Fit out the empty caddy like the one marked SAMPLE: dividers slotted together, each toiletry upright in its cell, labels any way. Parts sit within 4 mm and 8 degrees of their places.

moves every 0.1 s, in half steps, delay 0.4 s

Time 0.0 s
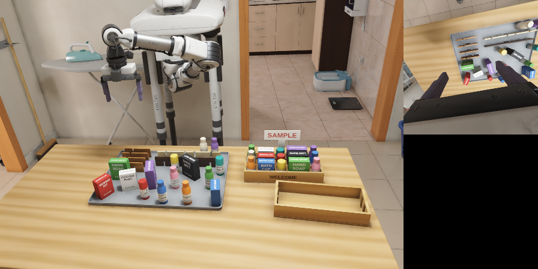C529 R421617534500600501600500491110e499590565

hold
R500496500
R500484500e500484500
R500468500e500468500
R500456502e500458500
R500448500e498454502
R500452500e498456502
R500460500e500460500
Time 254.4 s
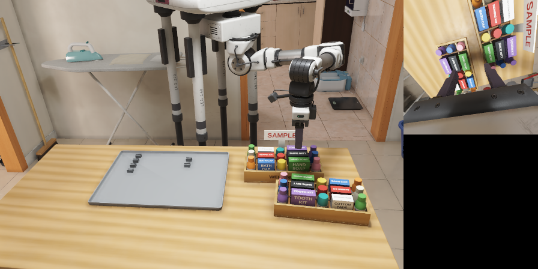C529 R565640478500600500524500597060e612595555

done
